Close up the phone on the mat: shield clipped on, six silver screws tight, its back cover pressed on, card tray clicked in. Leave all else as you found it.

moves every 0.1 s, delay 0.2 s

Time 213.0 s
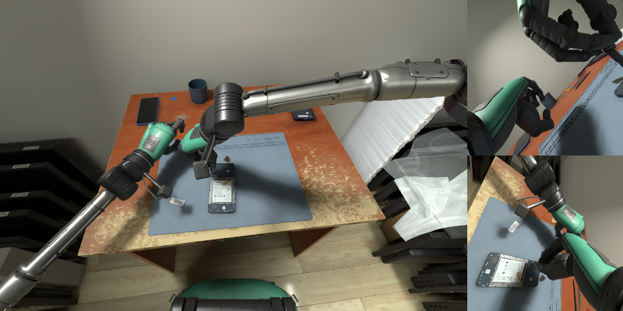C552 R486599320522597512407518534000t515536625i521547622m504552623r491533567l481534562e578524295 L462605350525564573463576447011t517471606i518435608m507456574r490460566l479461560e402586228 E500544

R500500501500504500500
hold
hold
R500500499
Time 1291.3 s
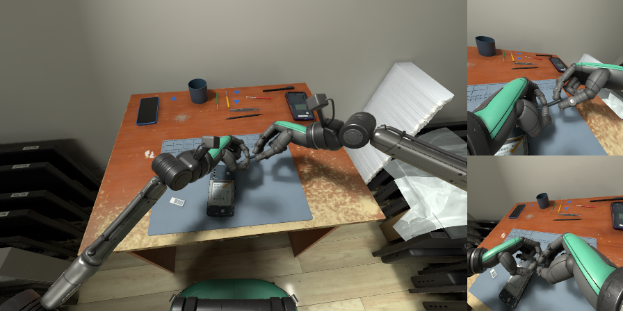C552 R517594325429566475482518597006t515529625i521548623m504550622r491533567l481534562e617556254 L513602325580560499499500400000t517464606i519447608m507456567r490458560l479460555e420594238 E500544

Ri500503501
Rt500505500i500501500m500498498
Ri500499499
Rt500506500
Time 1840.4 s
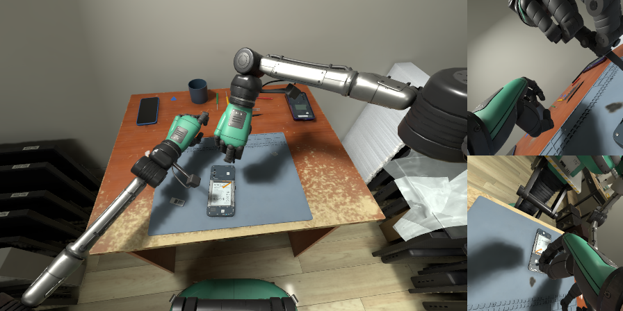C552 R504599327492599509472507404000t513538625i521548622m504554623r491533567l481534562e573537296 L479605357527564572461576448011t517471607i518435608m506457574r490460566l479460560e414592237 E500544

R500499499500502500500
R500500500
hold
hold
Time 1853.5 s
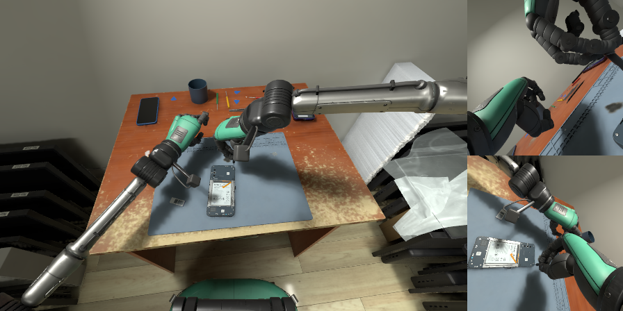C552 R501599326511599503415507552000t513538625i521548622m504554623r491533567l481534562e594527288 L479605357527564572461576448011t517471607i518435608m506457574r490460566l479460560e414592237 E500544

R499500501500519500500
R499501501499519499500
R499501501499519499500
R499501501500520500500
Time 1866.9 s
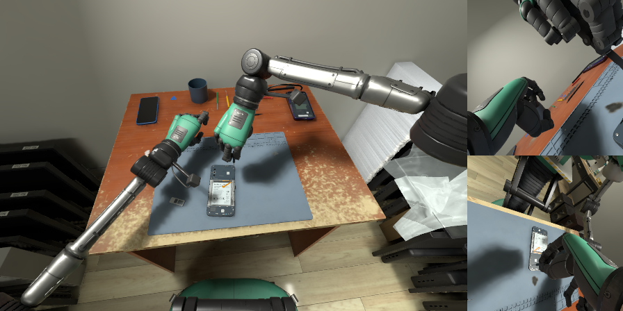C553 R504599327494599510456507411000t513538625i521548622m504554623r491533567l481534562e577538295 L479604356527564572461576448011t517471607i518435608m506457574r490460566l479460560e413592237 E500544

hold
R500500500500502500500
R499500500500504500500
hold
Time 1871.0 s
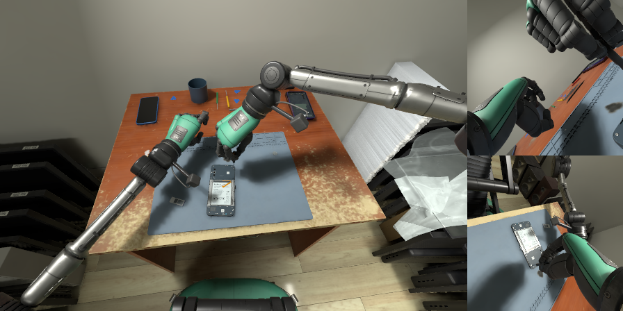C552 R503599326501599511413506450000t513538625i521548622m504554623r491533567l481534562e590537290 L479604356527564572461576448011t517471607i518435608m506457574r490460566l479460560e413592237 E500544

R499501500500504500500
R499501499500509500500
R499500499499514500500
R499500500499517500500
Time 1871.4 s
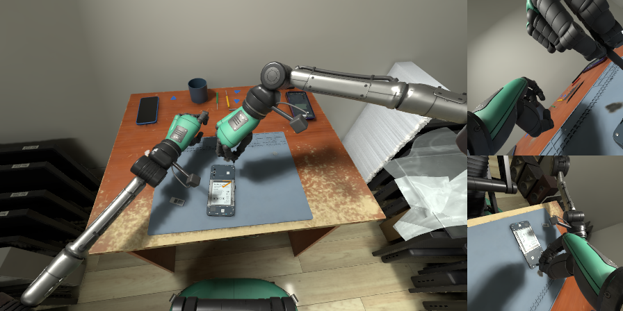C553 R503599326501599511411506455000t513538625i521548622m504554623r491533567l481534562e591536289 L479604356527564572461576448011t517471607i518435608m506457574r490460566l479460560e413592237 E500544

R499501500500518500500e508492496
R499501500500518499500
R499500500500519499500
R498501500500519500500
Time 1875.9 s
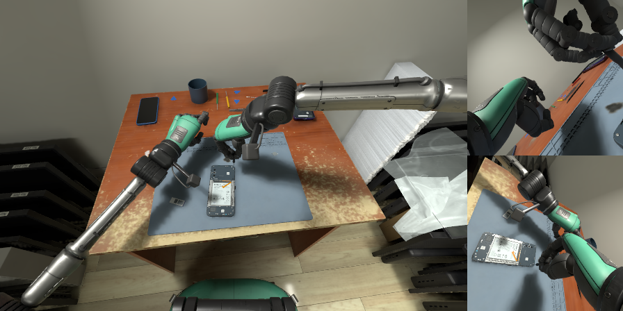C552 R502598326509599506403507525000t513538625i521548622m504554623r491533567l481534562e596527287 L479605356527564572461576448011t517471607i518435608m506457574r490460566l479460560e413592237 E500544

R503500500500450501500
R504500500500447501500
R504500501501444501500
R503500501501442501500
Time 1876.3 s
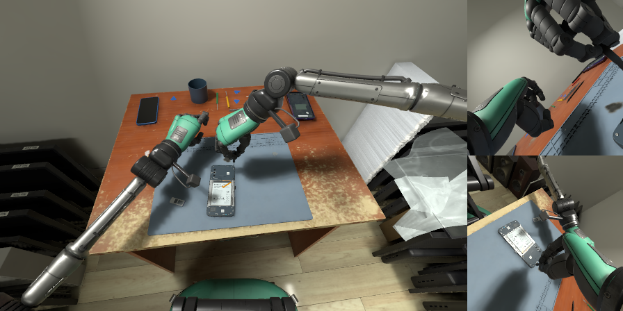C552 R503598326502599510409506460000t513538625i521548622m504554623r491533567l481534562e591536289 L479605356527564572461576448011t517471607i518435608m506457574r490460566l479460560e413592237 E500544

R503500502501442500500
R502500503501448500500e457498514
R501500503501456500500
R501500502500472499500
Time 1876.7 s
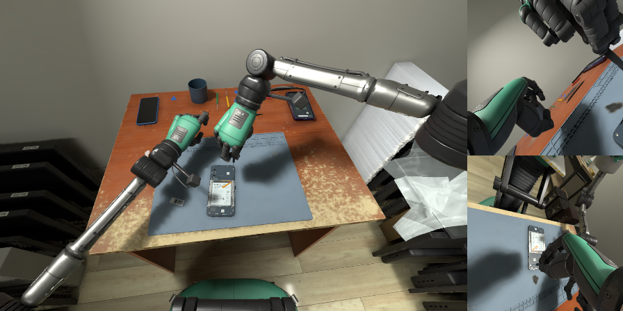C552 R504598327492599509469506405000t513538625i521548622m504554623r491533567l481534562e576539295 L479605357527564572461576448011t517471607i518435608m506457574r490460566l479460560e414592237 E500544

R501501500500489499500
R501501500501501499500
R501501500501506499500
R500501500500506499500
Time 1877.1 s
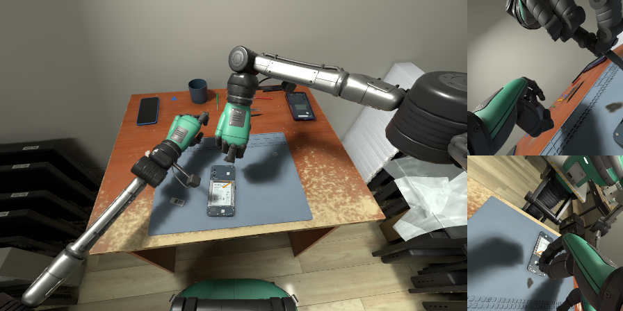C552 R504599328491599508483506402000t513538625i521548622m504554623r491533567l481534562e570539296 L479605357527564572461576448011t517471607i518435608m506457574r490460566l479460560e414592237 E500544

hold
hold
hold
hold
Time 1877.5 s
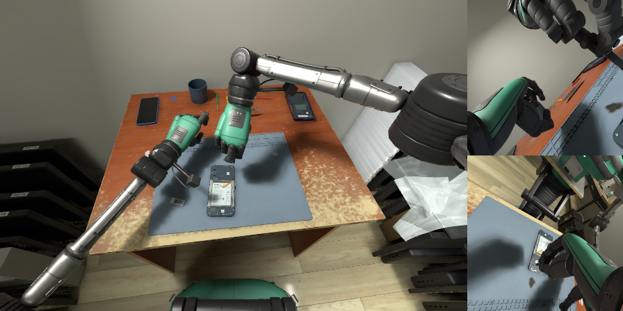C552 R504599328492599508479506402000t513538625i521548622m504554623r491533567l481534562e570539296 L479605357527564572461576448011t517471607i518435608m506457574r490460566l479460560e414592237 E500544

R500500499500502500500
R500500499500504500500
hold
hold
hold
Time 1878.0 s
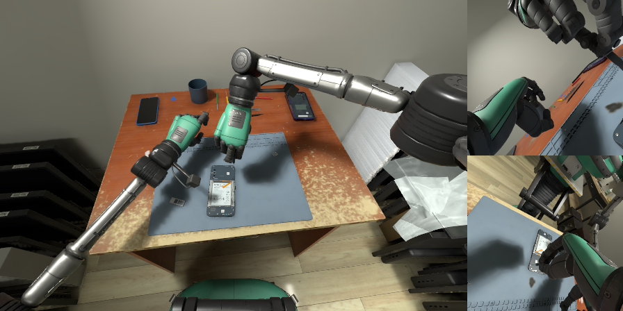C552 R504599328492599508476506403000t513538625i521548622m504554623r491533567l481534562e571539296 L479605357527564572461576448011t517471607i518435608m506457574r490460566l479460560e414592237 E500544

R500499500500502500500
R500499500500504500500
hold
hold
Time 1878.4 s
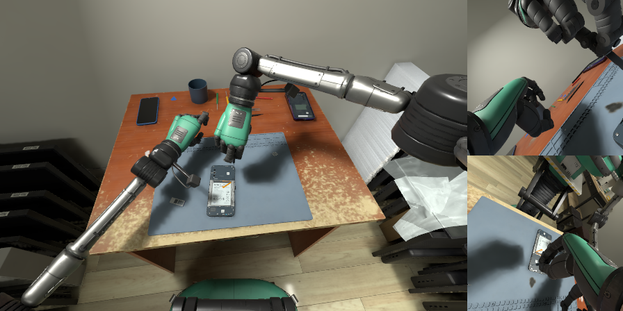C552 R504599328493599508473506404000t513538625i521548622m504554623r491533567l481534562e572539296 L479605357527564572461576448011t517471607i518435608m506457574r490460566l479460560e414592237 E500544

R500500500500502500500
R500500499500504500500
R500500499
hold
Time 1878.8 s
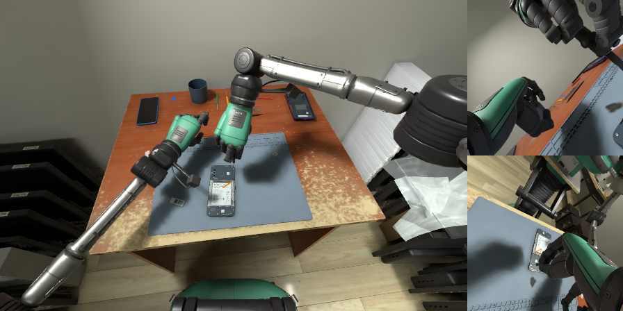C552 R504599327493599509469506405000t513538625i521548622m504554623r491533567l481534562e573539296 L479605357527564572461576448011t517471607i518435608m506457574r490460566l479460560e414592237 E500544

hold
R499500500500502500500
R499500500500503500500
R500499500500503500500
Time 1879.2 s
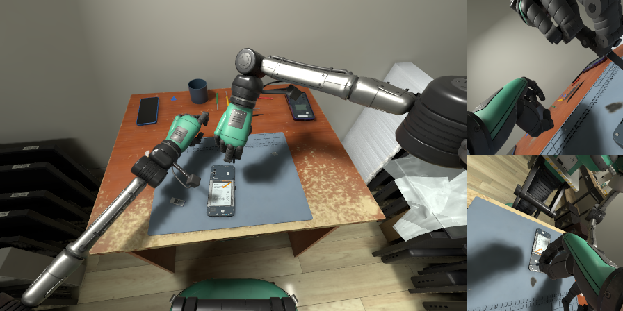C552 R504599327493599509467506406000t513538625i521548622m504554623r491533567l481534562e573539295 L479605357527564572461576448011t517471607i518435608m506457574r490460566l479460560e414592237 E500544

hold
hold
hold
R500500500500502500500
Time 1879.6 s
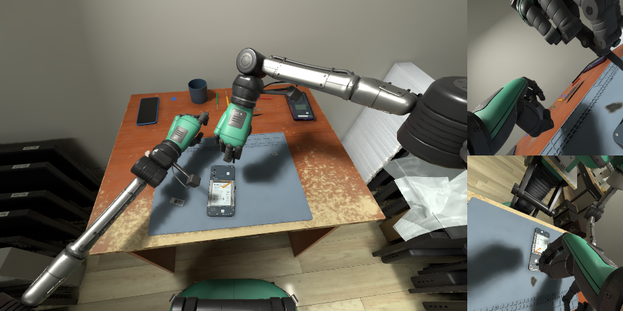C552 R504599327493599509466506406000t513538625i521548622m504554623r491533567l481534562e574539295 L479605357527564572461576448011t517471607i518435608m506457574r490460566l479460560e414592237 E500544

R500500500500503500500
R500500499500503500500
hold
hold
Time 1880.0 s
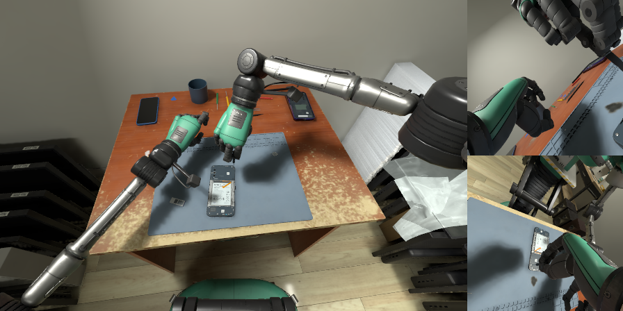C552 R504599327494599509463506407000t513538625i521548622m504554623r491533567l481534562e575540295 L479605357527564572461576448011t517471607i518435608m506457574r490460566l479460560e414592237 E500544

hold
hold
R500500500500502500500e502496500
R500500500500503500500
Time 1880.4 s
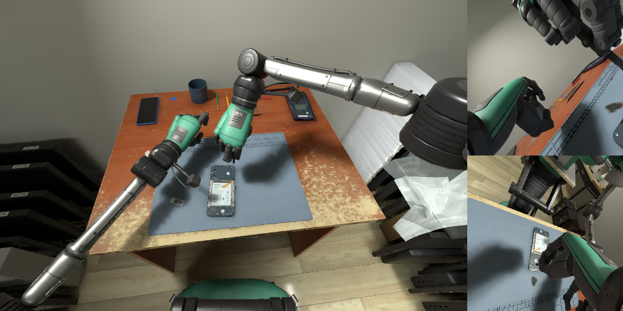C552 R504599327494599509462506408000t513538625i521548622m504554623r491533567l481534562e575540295 L479605357527564572461576448011t517471607i518435608m506457574r490460566l479460560e414592237 E500544

R500499500500503500500
hold
hold
hold
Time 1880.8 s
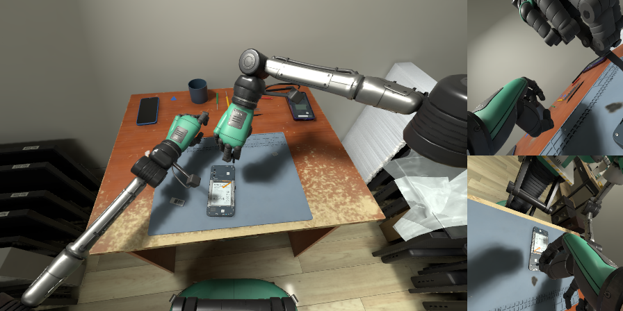C552 R504599327494599509459506409000t513538625i521548622m504554623r491533567l481534562e575539295 L479605357527564572461576448011t517471607i518435608m506457574r490460566l479460560e414592237 E500544

R501500500500502500500
R500500500500504500500
hold
hold
hold
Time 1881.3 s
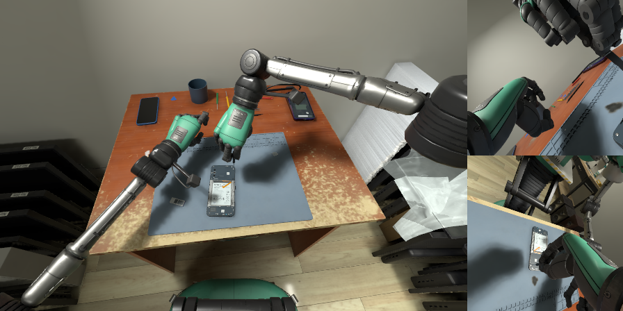C552 R504599327494599509456506410000t513538625i521548622m504554623r491533567l481534562e576539295 L479605356527564572461576448011t517471607i518435608m506457574r490460566l479460560e414592237 E500544

R500500499500502500500
R500500499500503500500
R501499500500503500500
R500499500
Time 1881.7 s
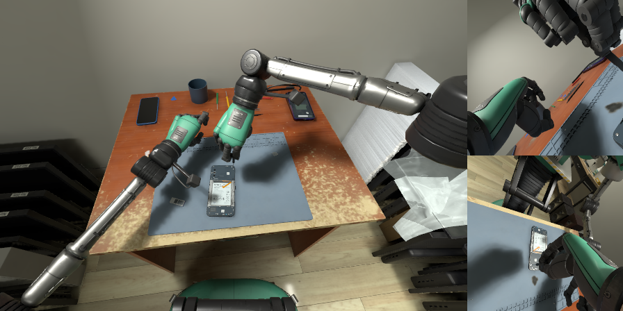C552 R504599327494599509455506411000t513538625i521548622m504554623r491533567l481534562e577539295 L479605357527564572461576448011t517471607i518435608m506457574r490460566l479460560e414592237 E500544

hold
hold
hold
R500500500500502500500
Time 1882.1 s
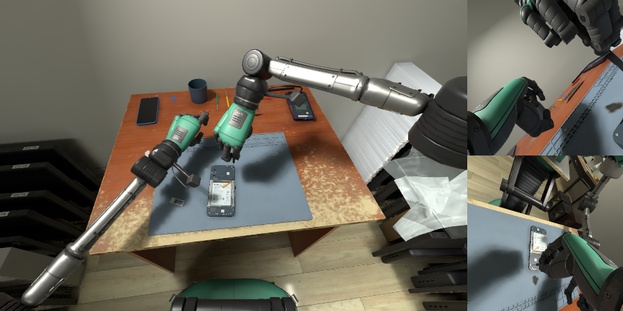C552 R504599327495599509453506412000t513538625i521548622m504554623r491533567l481534562e577539294 L479605357527564572461576448011t517471607i518435608m506457574r490460566l479460560e414592237 E500544

R500500500500503500500
R500500499500503500500
hold
hold
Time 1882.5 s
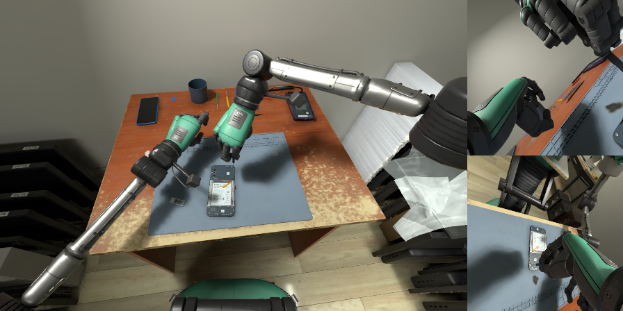C552 R503599327495599510450506413000t513538625i521548622m504554623r491533567l481534562e578539294 L479605357527564572461576448011t517471607i518435608m506457574r490460566l479460560e414592237 E500544

hold
hold
hold
hold
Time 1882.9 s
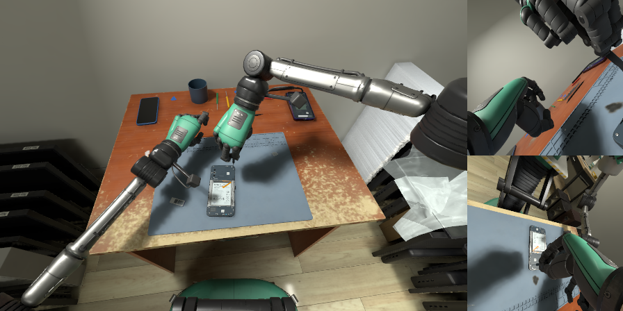C552 R503599327495599510450506414000t513538625i521548622m504554623r491533567l481534562e578539294 L479605357527564572461576448011t517471607i518435608m506457574r490460566l479460560e414592237 E500544

hold
R500499500500502500500
R500499500500503500500
R500500500500503500500
hold
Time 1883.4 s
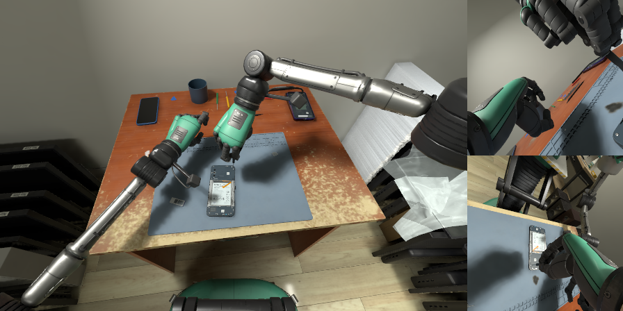C552 R504599327495599510448506415000t513538625i521548622m504554623r491533567l481534562e579539294 L479605356527564572461576448011t517471607i518435608m506457574r490460566l479460560e414592237 E500544

hold
hold
hold
hold
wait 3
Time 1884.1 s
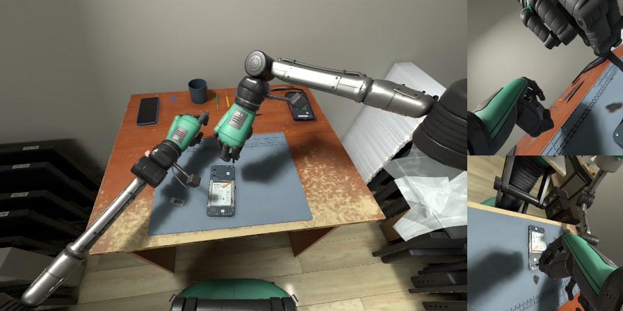C552 R504599327495599510447506415000t513538625i521548622m504554623r491533567l481534562e579539294 L479605356527564572461576448011t517471607i518435608m506457574r490460566l479460560e414592237 E500544

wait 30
R500499500500502500500
R500499499500504500500
hold
hold
hold
R500500500500502500500
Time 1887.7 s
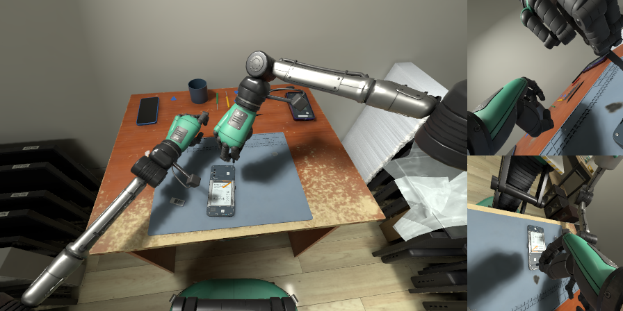C552 R504599327496599510444506417000t513538625i521548622m504554623r491533567l481534562e580539294 L479605356527564572461576448011t517471607i518435608m506457574r490460566l479460560e414592237 E500544

R500500500500504500500
hold
hold
hold
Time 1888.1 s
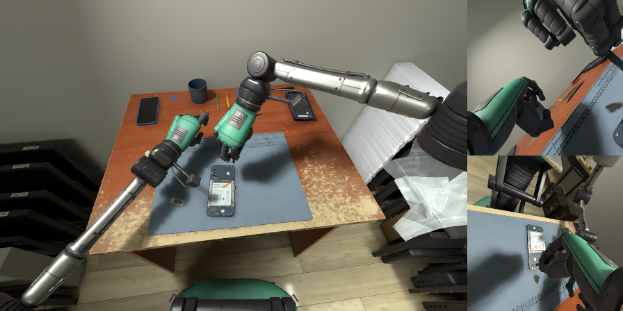C552 R504599327496599510441506419000t513538625i521548622m504554623r491533567l481534562e581539293 L479605356527564572461576448011t517471607i518435608m506457574r490460566l479460560e414592237 E500544

R500500500
hold
hold
hold
hold
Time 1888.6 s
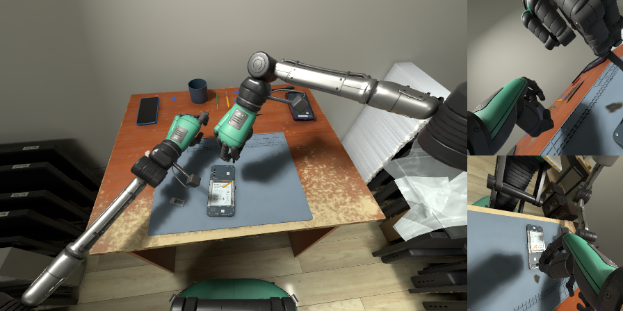C552 R504599327496599510441506419000t513538625i521548622m504554623r491533567l481534562e581539293 L479605356527564572461576448011t517471607i518435608m506457574r490460566l479460560e414592237 E500544

R500501500
R501501500
hold
R501501499500504500500
R500501499500508500500
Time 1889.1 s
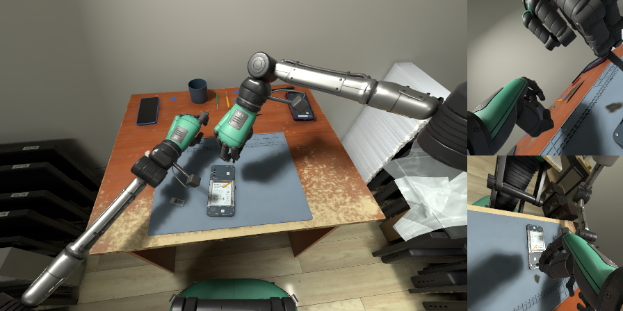C552 R504599327496599510441506419000t513538625i521548622m504554623r491533567l481534562e581540293 L479605357527564572461576448011t517471607i518435608m506457574r490460566l479460560e414592237 E500544

R499501499500511500500
R499500499500514500500
R499500499500515499500e511496496
R499501499500516500500
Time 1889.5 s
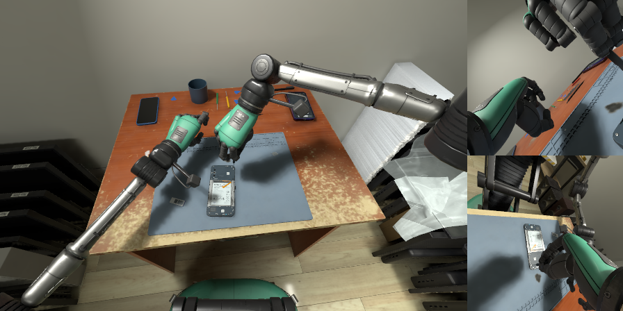C552 R503599327497599511431506428000t513538625i521548622m504554623r491533567l481534562e584540292 L479605357527564572461576448011t517471607i518435608m506457574r490460566l479460560e414592237 E500544

R499501499500516500500
R499501499499515500500
R499500499500513500500
R499501500500510500500
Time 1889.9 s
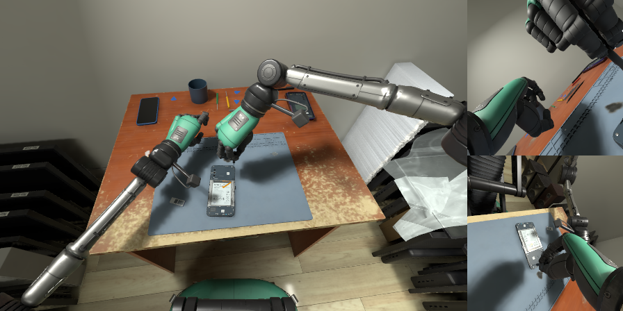C552 R503599326500599510416506447000t513538625i521548622m504554623r491533567l481534562e588539290 L479605357527564572461576448011t517471607i518435608m506457574r490460566l479460560e414592237 E500544

R500501500500506500500
hold
hold
hold
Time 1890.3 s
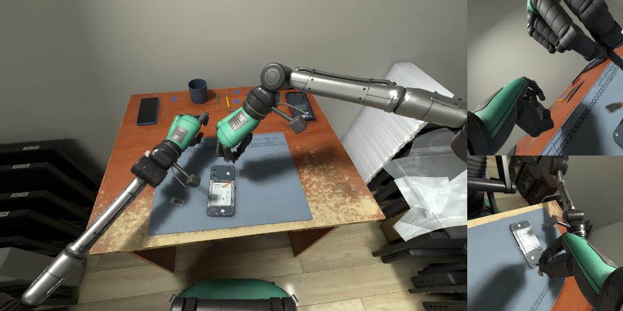C552 R503599326501599511412506453000t513538625i521548622m504554623r491533567l481534562e590539289 L479605357527564572461576448011t517471607i518435608m506457574r490460566l479460560e414592237 E500544

R500501499500504500500
R499501499500509500500
R499500499500514500500e508494497
R499500500499517500500
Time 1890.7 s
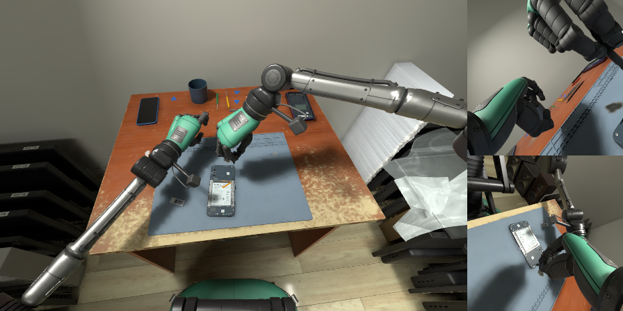C552 R503599326502599511409506458000t513538625i521548622m504554623r491533567l481534562e591539289 L479605357527564572461576448011t517471607i518435608m506457574r490460566l479460560e414592237 E500544

R499501500499519500500
R498501500500519499500
R499501500500519499500
R499500500500519500500
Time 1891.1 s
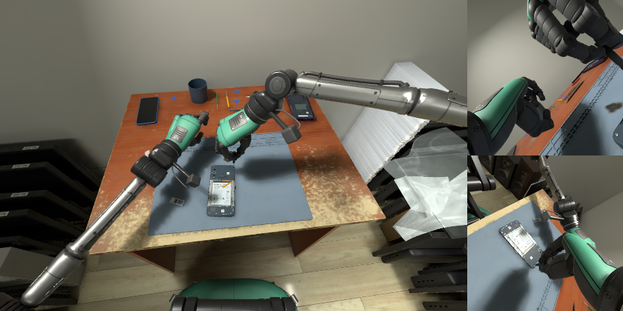C552 R502599326505599509402506482000t513538625i521548622m504554623r491533567l481534562e594536287 L479605356527564572461576448011t517471607i518435608m506457574r490460566l479460560e414592237 E500544

R499501500500519500500
R498501500500519500500e503491499
R498501500500519500500
R499500500500519500500
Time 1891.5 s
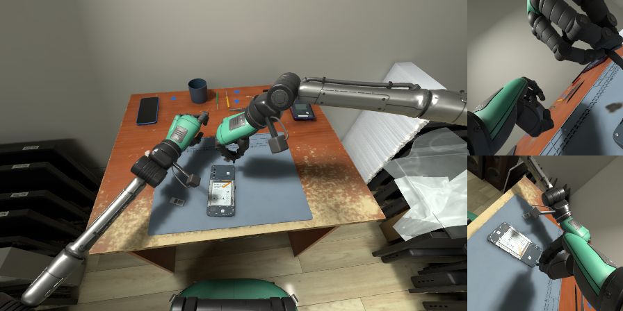C552 R502599326507599507401506512000t513538625i521548622m504554623r491533567l481534562e596533287 L479605356527564572461576448011t517471607i518435608m506457574r490460566l479460560e414592237 E500544

R499500501500519499500
R499501501500519499500
R499501500499516500500
R499501500499513500500
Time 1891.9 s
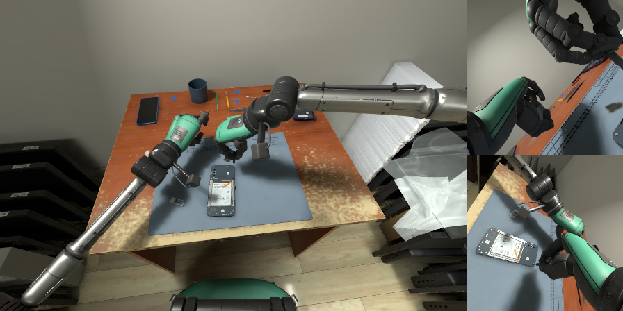C552 R501599326510599505407507537000t513538625i521548622m504554623r491533567l481534562e596531287 L479605357527564572461576448011t517471607i518435608m506457574r490460566l479460560e414592237 E500544

hold
R500501500500503500500
hold
hold
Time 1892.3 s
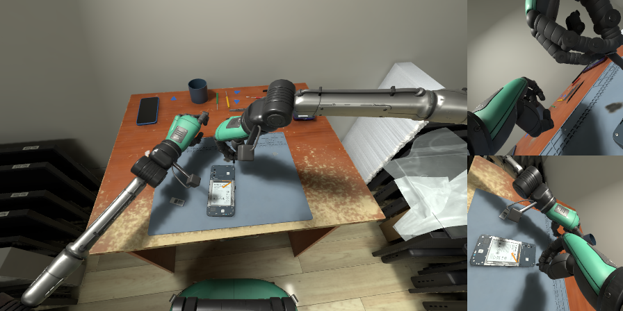C552 R501599326510599504411507545000t513538625i521548622m504554623r491533567l481534562e596532287 L479605357527564572461576448011t517471607i518435608m506457574r490460566l479460560e414592237 E500544

hold
R499501500500504500500
R499501500500509500500
R499500500500514499500e496498503
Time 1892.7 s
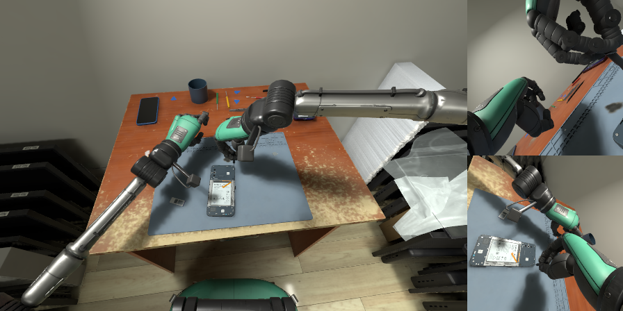C552 R501599326510599504412507547000t513538625i521548622m504554623r491533567l481534562e596532287 L479605357527564572461576448011t517471607i518435608m506457574r490460566l479460560e414592237 E500544

R499500501499517499500
R498500501500518500500
R499500501500519500500
R499500501500519500500
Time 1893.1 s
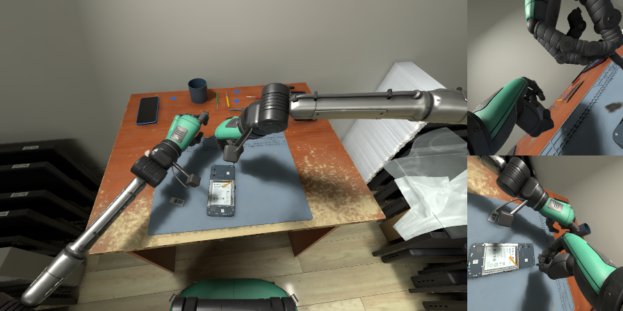C552 R501599326511599501425507565000t513538625i521548622m504554623r491533567l481534562e594532288 L479605356527564572461576448011t517471607i518435608m506457574r490460566l479460560e413592237 E500544

R499500501499519500500
R499500501500519500500
R499500501500519499500e488500506
R499500501500519499500
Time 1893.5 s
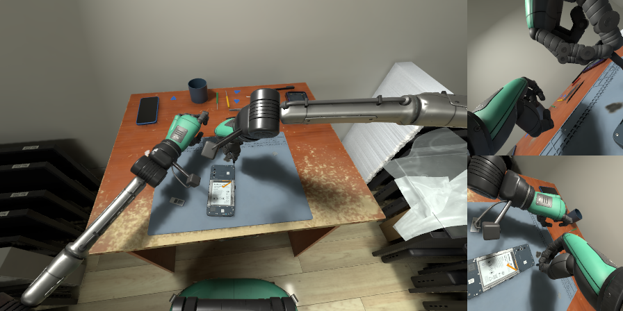C552 R500599327510599498447507585000t513538625i521548622m504554623r491533567l481534562e591533289 L479604356527564572461576448011t517471607i518435608m506457574r490460566l479460560e413592237 E500544

R500500502500518500500
R500501501500516500500
R500501501500512500500
R500500500500507499500
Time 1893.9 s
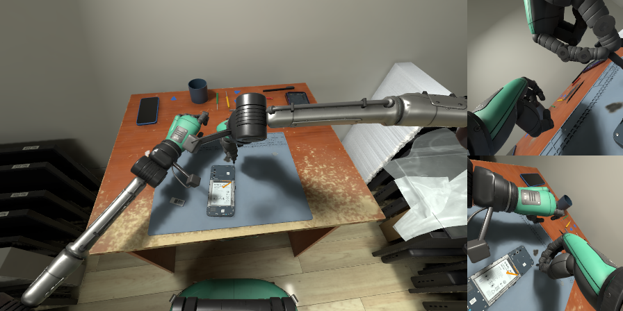C552 R500599327510599495467508594000t513538625i521548622m504554623r491533567l481534562e587534291 L479605357527564572461576448011t517471607i518435608m506457574r490460566l479460560e414592237 E500544

hold
hold
hold
hold
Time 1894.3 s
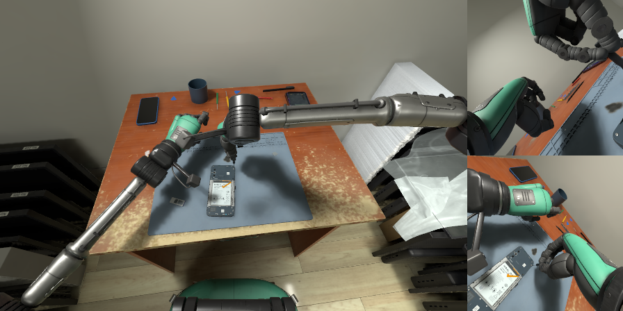C552 R500599327510599495473508596000t513538625i521548622m504554623r491533567l481534562e586535292 L479605356527564572461576448011t517471607i518435608m506457574r490460566l479460560e414592237 E500544

hold
hold
hold
hold
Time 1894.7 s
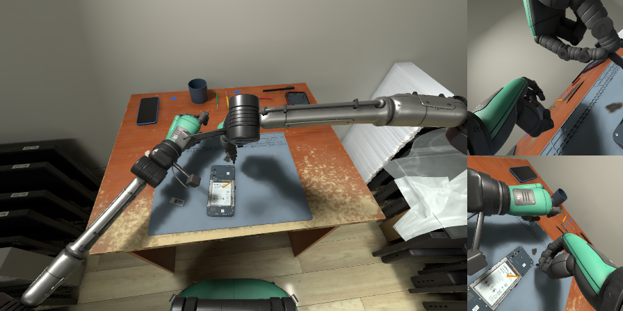C552 R500599327510599495473508596000t513538625i521548622m504554623r491533567l481534562e586535292 L479605356527564572461576448011t517471607i518435608m506457574r490460566l479460560e414592237 E500544

R500499500499501500500
R500498500
R500497500500498501500
R500497499500492501500
R501498498500482500500
R501499498500472500500e517493493
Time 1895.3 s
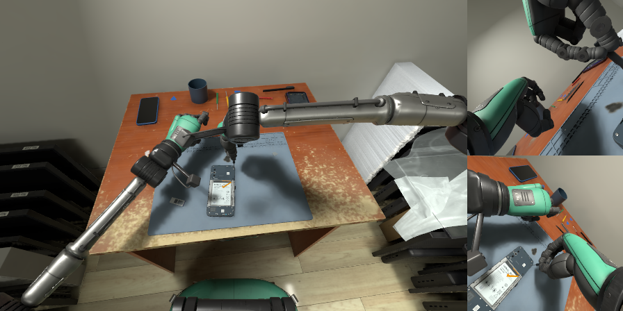C552 R500599327510599494471508595000t513538625i521548622m504554623r491533567l481534562e587534292 L479605356527564572461576448011t517471607i518435608m506457574r490460566l479460560e414592237 E500544

R502499497500460501500
R502499497500452501500
R503499498501451501500e516489491
R503499498501453501500
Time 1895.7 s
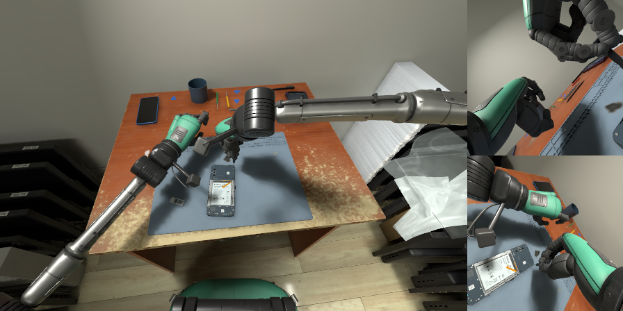C552 R501598326512599499433509574000t513538625i521548622m504554623r491533567l481534562e594532288 L479605356527564572461576448011t517471607i518435608m506457574r490460566l479460560e413592237 E500544

R503499499501455501500
R502500499500455501500
R503500500500454501500
R503500500500451501500e485514508
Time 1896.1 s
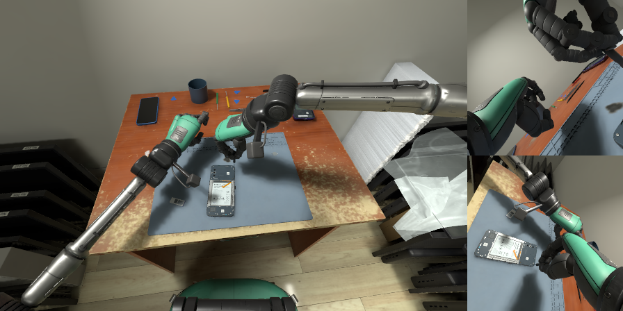C552 R502598326509599507402508519000t513538625i521548622m504554623r491533567l481534562e596531287 L479605356527564572461576448011t517471607i518435608m506457574r490460566l479460560e413592237 E500544

R503500500500448501500
R503500501500446501500
R503500502500445501500e464507515
R503500502501445501500
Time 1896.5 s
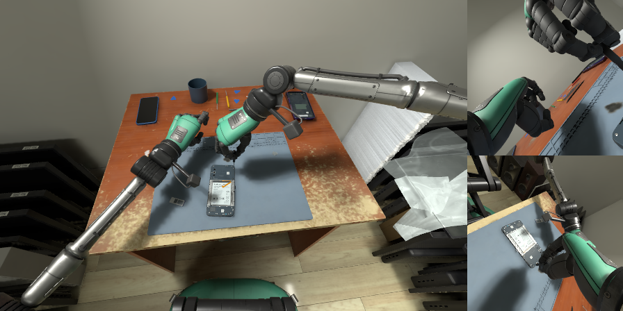C552 R503598326501599511417507445000t513538625i521548622m504554623r491533567l481534562e588537291 L479605356527564572461576448011t517471607i518435608m506457574r490460566l479460560e413592237 E500544

R502499502501448500500
R501500502501456500500e463497510
R501500502501467499500
R501501502501484499500
